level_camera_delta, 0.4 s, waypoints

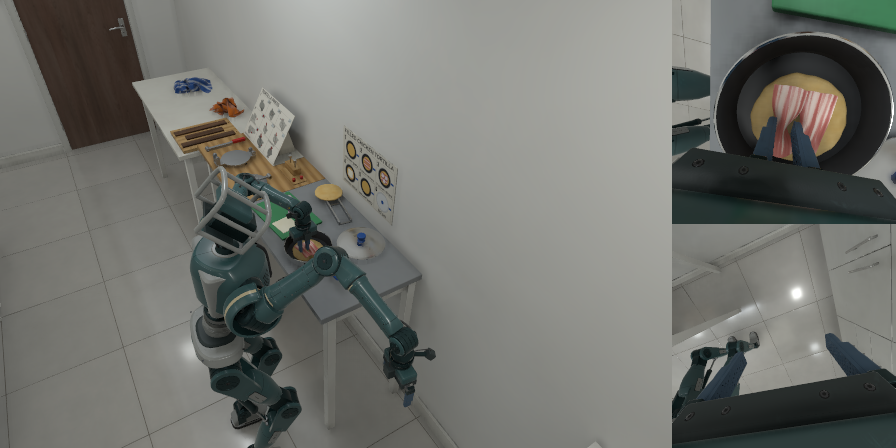R 187 1256 779, 0 100 0, 39 0 -92, 110. L -129 1402 1531, -1 100 0, 85 0 52, 21. Base. Camera 1439, 0 64 77, 100 -1 0

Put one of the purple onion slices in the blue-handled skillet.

R500500500 L500500500500500500529 B500500500
